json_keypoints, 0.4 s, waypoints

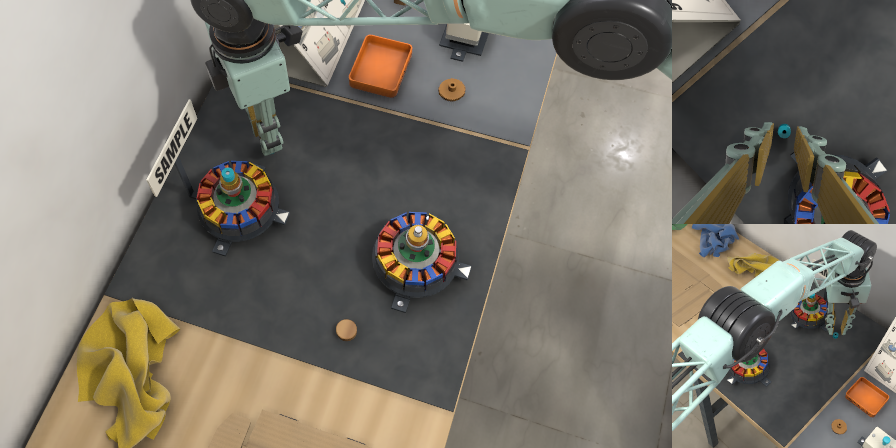R 1130 30 52, 0 0 -100, -69 73 0, 31. Camera 731 649 1131, 19 -41 -89, -94 -33 -5
{"arm": {"points": [1130.6, 29.7, 172.2, 1147.7, 11.4, 52.2, 1112.8, 48.3, 52.3]}}

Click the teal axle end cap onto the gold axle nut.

{"arm": {"points": [1130.0, 29.1, 148.2, 1147.2, 10.8, 28.1, 1112.3, 47.7, 28.2]}}
